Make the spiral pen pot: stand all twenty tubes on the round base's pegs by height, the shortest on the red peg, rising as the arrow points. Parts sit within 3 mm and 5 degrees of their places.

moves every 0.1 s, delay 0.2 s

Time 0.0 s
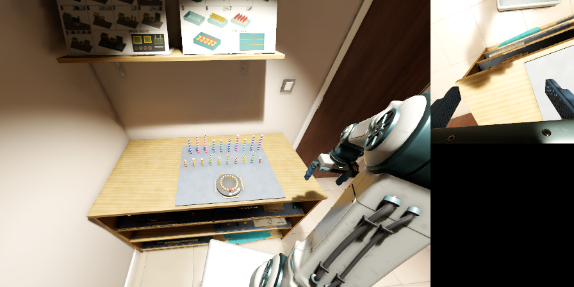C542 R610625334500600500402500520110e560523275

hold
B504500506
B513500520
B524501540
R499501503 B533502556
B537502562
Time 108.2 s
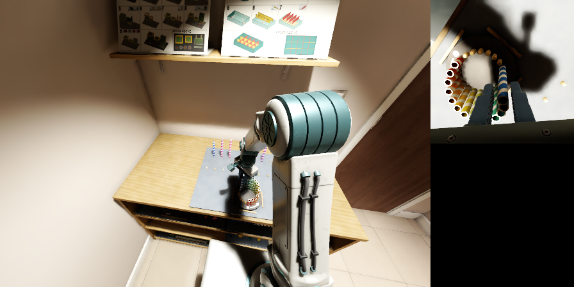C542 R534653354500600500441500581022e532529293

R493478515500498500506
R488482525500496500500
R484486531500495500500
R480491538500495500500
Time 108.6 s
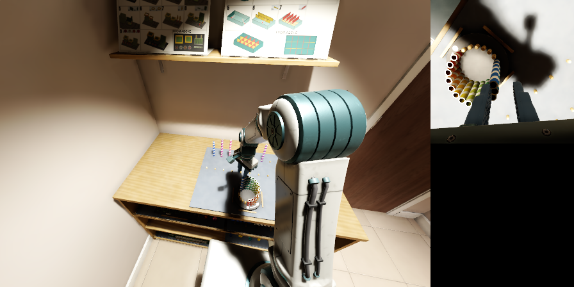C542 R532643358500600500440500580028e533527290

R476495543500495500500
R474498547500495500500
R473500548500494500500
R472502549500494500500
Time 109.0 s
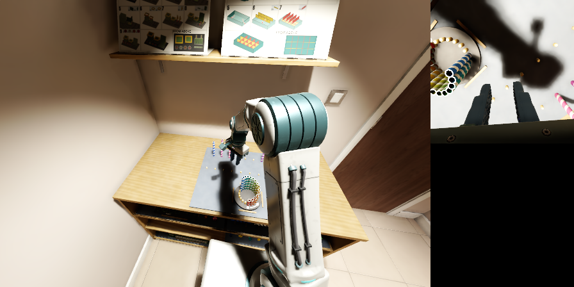C542 R523640375500600500434501575028e529532298

R472504549501494500500
R473506549501495501500
R473506549501495501500
R475507547501494500500
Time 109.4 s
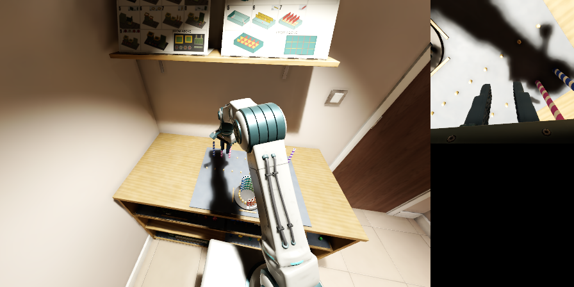C542 R511641395501600500427501569028e523544313

R476508543501494500500
R479509538501495500500
R483508533501496500500
R488508524500496500500
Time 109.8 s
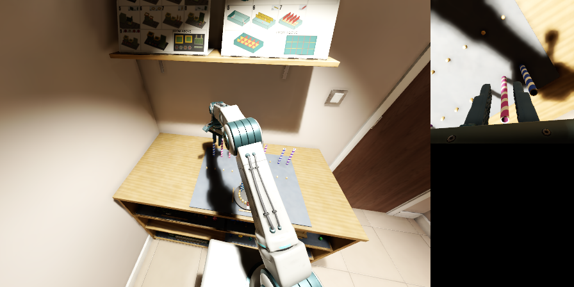C542 R500645413500600500422501562028e518562328

R493507516
R497504508501499501500
hold
hold
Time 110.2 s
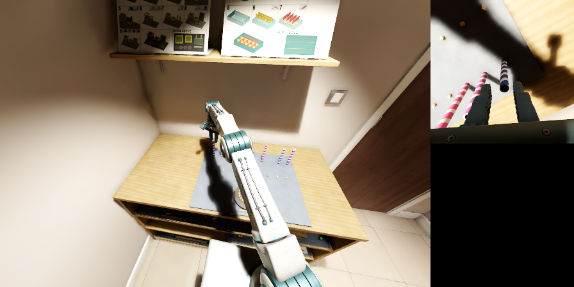C542 R495648422501600499419501559028e516581337

hold
hold
hold
R500508500
R500515500
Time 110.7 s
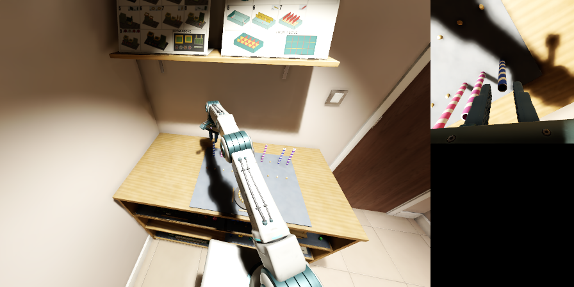C542 R495648422500600500419500559028e516581337

R500518499
R500515499
R500508500
R500503500
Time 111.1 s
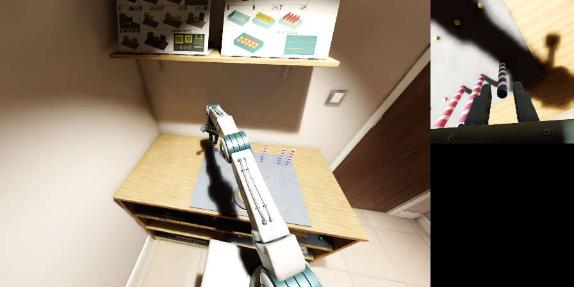C542 R495653422500600500419500559028e516582337

hold
R500500500500500500482
hold
hold
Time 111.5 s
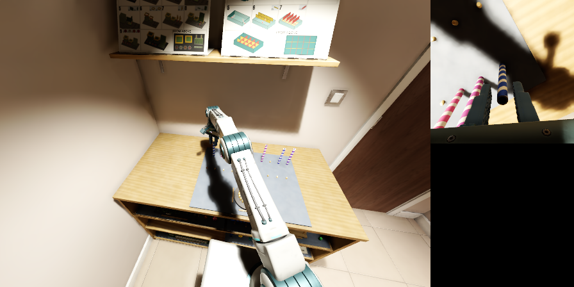C542 R495656422500600500419500559028e516582337

hold
hold
hold
R500489500
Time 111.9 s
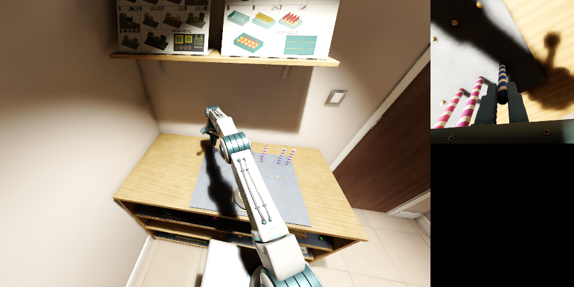C542 R495655422500600500419500559012e516583337

R501480499
R505476489
R511479477
R516483465
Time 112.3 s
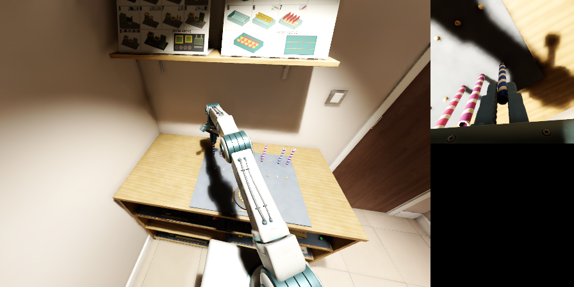C542 R495650422500600500419500559012e516581337

R520487456
R523492451
R524495448
R524498447
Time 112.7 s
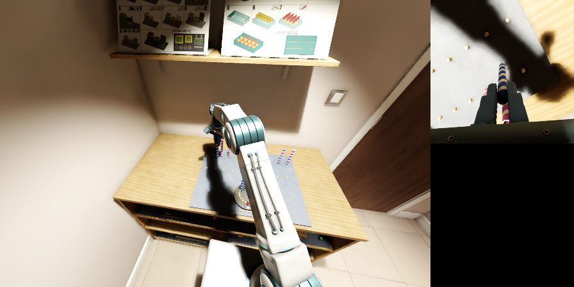C542 R502644407500600501419499559012e519560326

R524499447
R524501447
R524503448499499500500
R523504448
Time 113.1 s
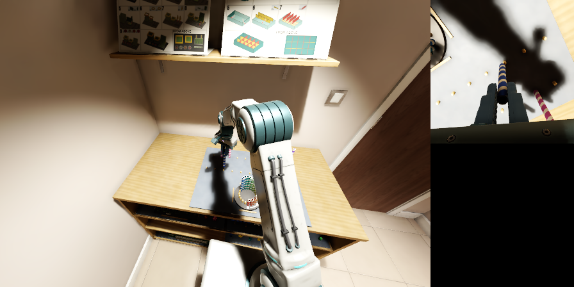C542 R513643385500600501419499559012e524541310

R523504448
R522504452
R520504457
R516503467
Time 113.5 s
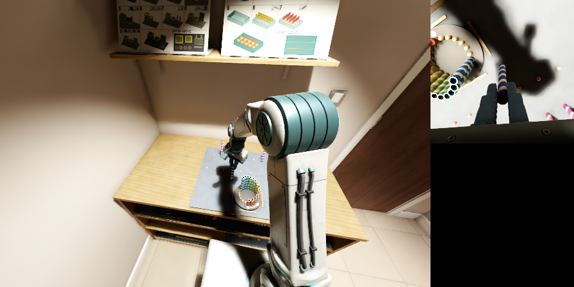C542 R523644364500600501419499558012e530531296

R513503477
R507502488
hold
hold
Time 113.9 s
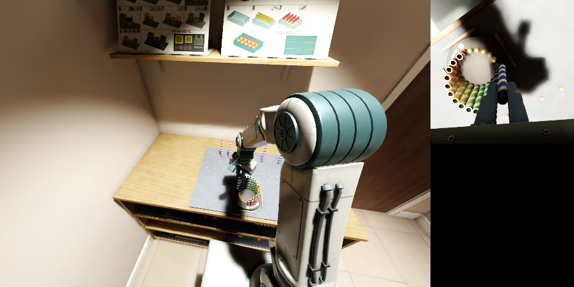C542 R529645351500600500419499558012e534526287

hold
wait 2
R503500500
R506500499
R506501499
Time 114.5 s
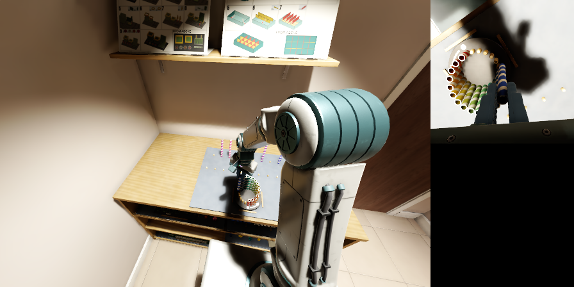C542 R529645351500600500419500558012e535526286

R504502500
R502503500
R501504500
R501507499
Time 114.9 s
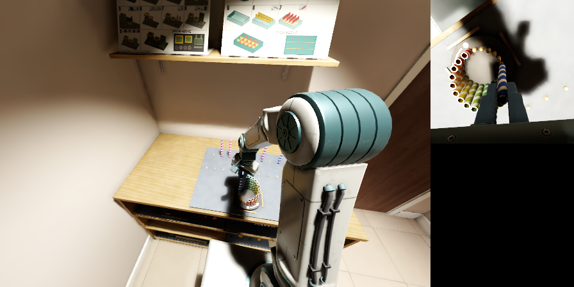C542 R531646351500600500419500558012e535526286

R500510500
R500512500
R500512500
R500507500
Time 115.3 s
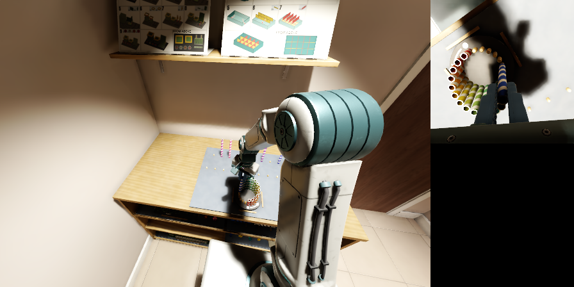C542 R531649351500600500419500558012e535526288

hold
R500500500
hold
R500500500500500500510
hold
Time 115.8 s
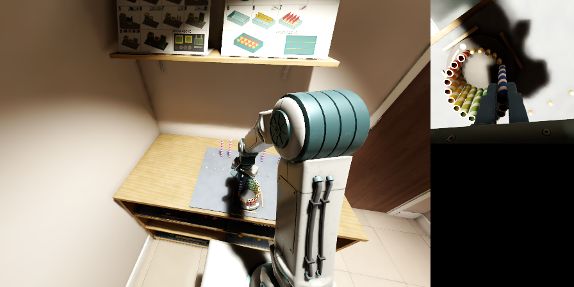C542 R531652351500600500419500558012e534528290

hold
hold
hold
hold
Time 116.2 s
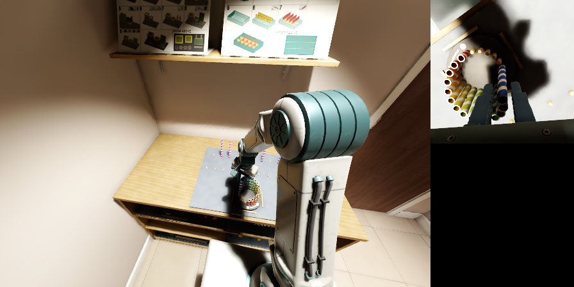C542 R531652351500600500419500558022e534528290

R500492500
R501484500
R505481503
R510483507500498500506
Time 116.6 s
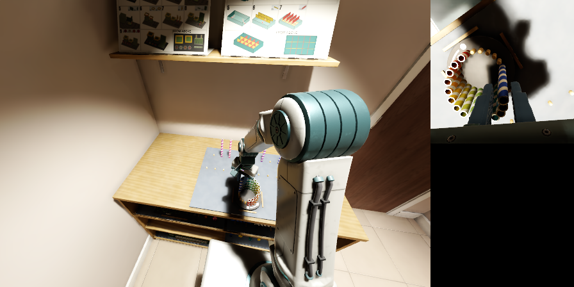C542 R531651350500600500419500558022e534527289

R518488514500497500500
R525492520500496500500
R532497525500496500500
R537499529500495499500
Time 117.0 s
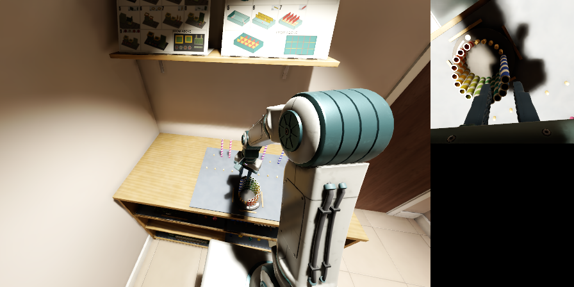C542 R536644354500600500418499557028e537526287

R541499532500495499500
R544499534500495500500e512514527
R545499534500495500500
R545499534500495500500
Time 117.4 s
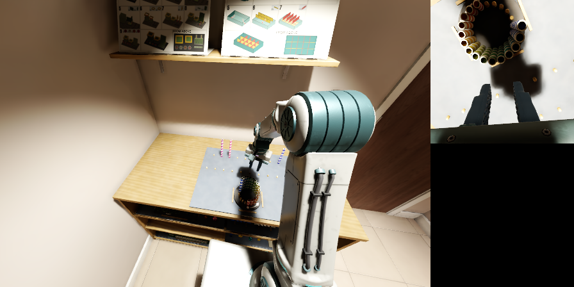C542 R551643366500600500414500551028e541530296

R546499533500495500500
R546500533500495500500
R546501533501495500500
R546502534501495499500
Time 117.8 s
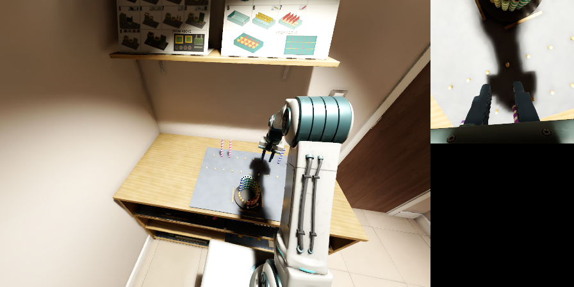C542 R570642380500600500410500544028e548537308

R545503533500495499500
R542504531500495500500
R538504527501496500500
R533505523501497500500
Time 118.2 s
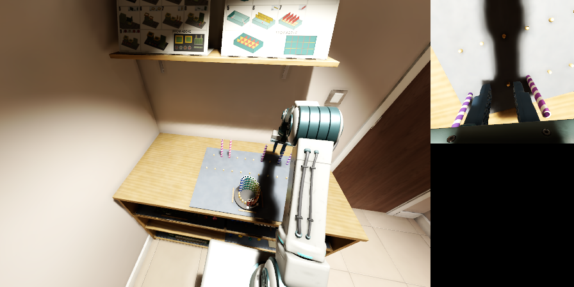C542 R589643394500600500407500537028e558549319

R523506518500497500500
R515507513500498499500
R507504507
hold
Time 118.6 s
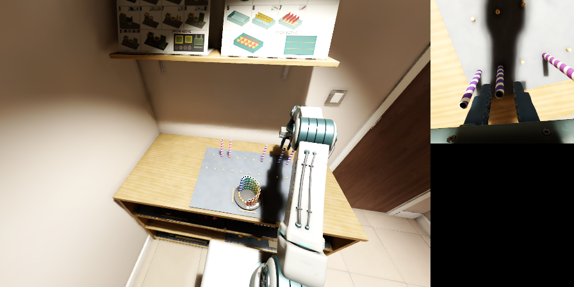C542 R603646404499600499405500532028e567561327

hold
hold
R499507500
R499514500
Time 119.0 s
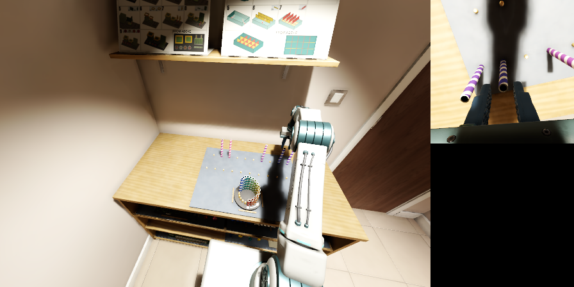C542 R604647406500600500405500531028e568564328

R499517500
R500514500
R500509499
R500503500
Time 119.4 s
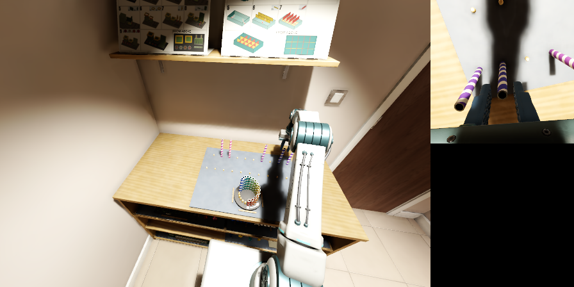C542 R604652406500600500405500531028e568565329

hold
R500499500500499500482
hold
hold
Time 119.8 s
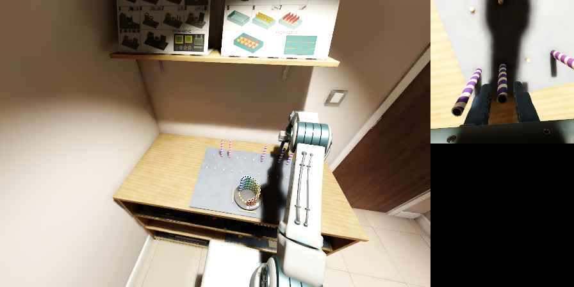C542 R604654406500600500405500531028e568566330

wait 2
R500500500500500500497
R500500500500500500497
R500500500500500500497
hold
R500498500
R500490500
R499481499
R491478496
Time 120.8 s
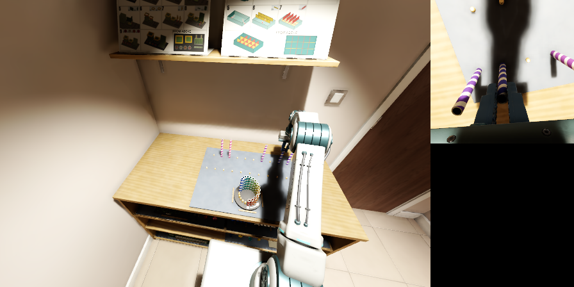C542 R604653406500600500405500530013e568566330

R481481491
R470484486
R462487481
R455491477
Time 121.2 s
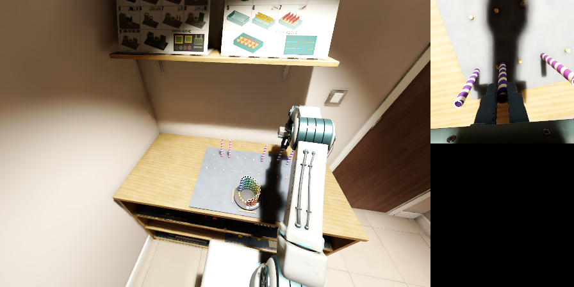C542 R599645403501600500405500530013e566560327

R452494475
R450496474
R450498473
R450499473500500501500
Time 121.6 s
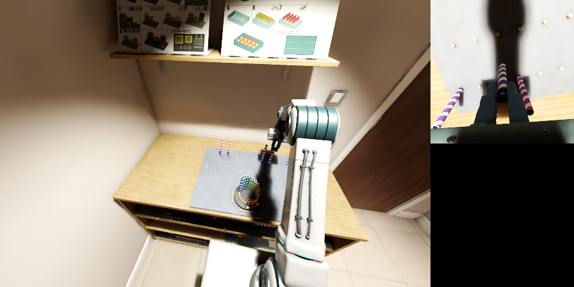C542 R580641394501600500405501531013e555547318

R451500472
R452501471
R452502470
R453503469
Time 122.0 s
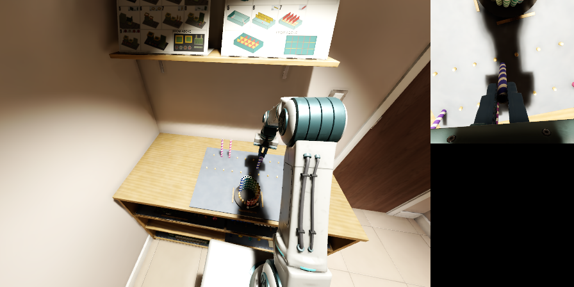C542 R559641382500600500405500531013e546537308

R454503468
R456503466
R459503465
R466503465
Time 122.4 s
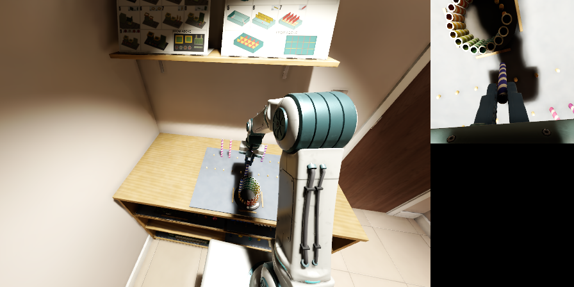C542 R539642369500600500405500531013e538531298

R473502467
R485502470
R496502474
R506502480
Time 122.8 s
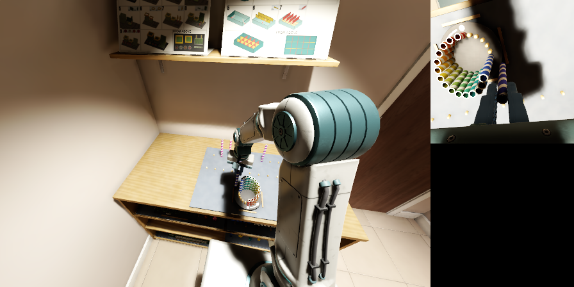C542 R526643354500600500405500531013e534526288

R510501486
R508500493
hold
hold
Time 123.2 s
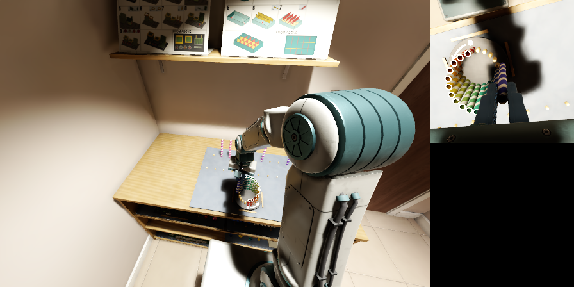C542 R528644347500600500405500531013e536524282

hold
R504501501
R506501501
R506501501
R504501501
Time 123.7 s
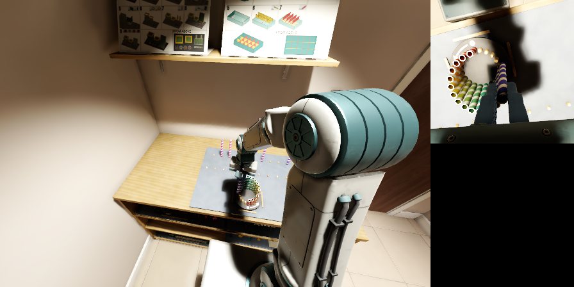C542 R529644347500600500405500531013e536524282

R502503501
R501505500
R500507499
R500509500
